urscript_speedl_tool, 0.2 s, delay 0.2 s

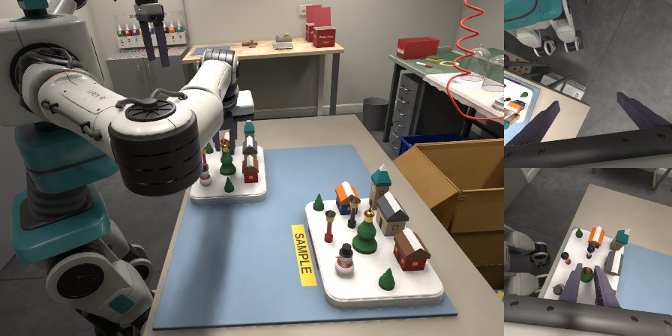R -92 357 731, -9 86 51, 98 0 18, 26. L -325 209 1092, 0 100 0, -55 0 83, 128. Base. Camera 473, -3 51 86, 100 6 0

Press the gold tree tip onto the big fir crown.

speedl(in_tool([0.057, -0.003, -0.091, 0.01, -0.06, 0.00]), a=5) # right
rq_move(202) # right
speedl(in_tool([0.000, 0.000, 0.000, 0.00, 0.00, 0.00]), a=5) # left
rq_move(0) # left
set_base([0.000, 0.000, 0.00])
